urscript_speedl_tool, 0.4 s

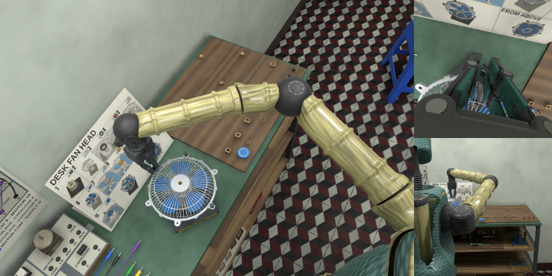R -308 1037 534, 1 100 0, 57 0 82, 12. Base. Camera 1201, -9 85 52, 99 11 0

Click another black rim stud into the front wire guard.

speedl(in_tool([0.000, 0.000, -0.011, 0.00, 0.00, -0.01]), a=5)
rq_move(255)
set_base([0.000, 0.000, 0.000])
